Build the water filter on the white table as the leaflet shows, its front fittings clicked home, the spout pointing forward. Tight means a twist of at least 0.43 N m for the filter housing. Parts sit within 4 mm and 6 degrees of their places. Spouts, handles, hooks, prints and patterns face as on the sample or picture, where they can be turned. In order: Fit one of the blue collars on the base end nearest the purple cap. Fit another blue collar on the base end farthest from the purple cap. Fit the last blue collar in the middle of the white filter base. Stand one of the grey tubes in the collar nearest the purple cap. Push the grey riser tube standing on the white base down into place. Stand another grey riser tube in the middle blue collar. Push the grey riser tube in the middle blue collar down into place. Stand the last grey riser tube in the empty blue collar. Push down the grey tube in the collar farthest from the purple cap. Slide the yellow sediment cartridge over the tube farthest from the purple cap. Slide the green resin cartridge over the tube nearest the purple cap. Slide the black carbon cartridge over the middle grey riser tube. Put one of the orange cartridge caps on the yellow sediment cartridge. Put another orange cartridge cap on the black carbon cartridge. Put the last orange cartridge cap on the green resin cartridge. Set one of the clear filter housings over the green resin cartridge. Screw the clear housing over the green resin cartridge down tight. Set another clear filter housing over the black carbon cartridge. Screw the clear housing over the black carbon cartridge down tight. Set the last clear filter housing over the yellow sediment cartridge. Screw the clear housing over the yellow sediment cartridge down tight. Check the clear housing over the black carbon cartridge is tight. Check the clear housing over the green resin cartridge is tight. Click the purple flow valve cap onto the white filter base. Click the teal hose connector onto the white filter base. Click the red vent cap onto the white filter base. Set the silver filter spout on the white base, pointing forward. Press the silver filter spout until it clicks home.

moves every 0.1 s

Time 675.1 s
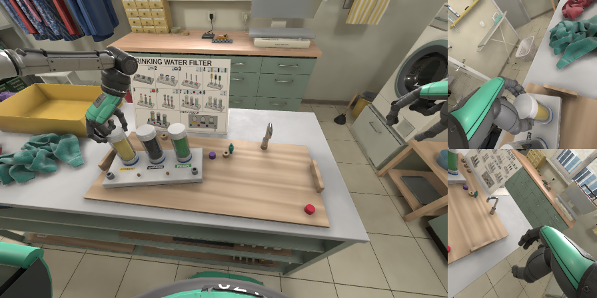C547 R607568326500600500461500592044t515517624i524576625m507576626r490540566l479539560e628533223 L410591352500600501571500570051t515486624i524421625m506421625r490460563l479461557e400522294 E507545

L500499499
Lr500500497
Lr500500497l500500498
Lt501483498i499508499m500509498r500500498
Lt500494500i500503500m500503500r500500501l501500500
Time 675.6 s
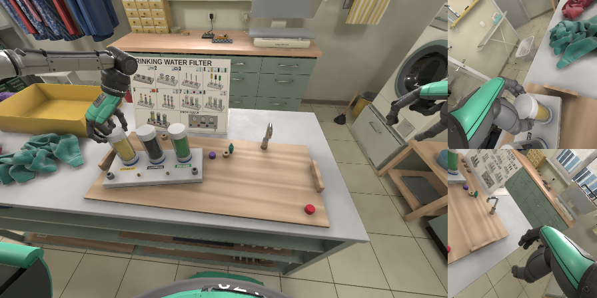C547 R607568326500600500461500592044t515517624i524576625m507576626r490540566l479539560e628533223 L410591351500600501571499570052t516488624i524421625m506421625r491461560l480461554e400522294 E507545

Lt500501500i500499500m500499500l500500501
L500500500t500501500i500499500m500499500
Lt500501500i500498500m500498500
Lt500502500i500498500m500498500
Lt500505500i500494500m500494500r500500501l501500501
Lr500500502l500500503
Lt500502500i499496500
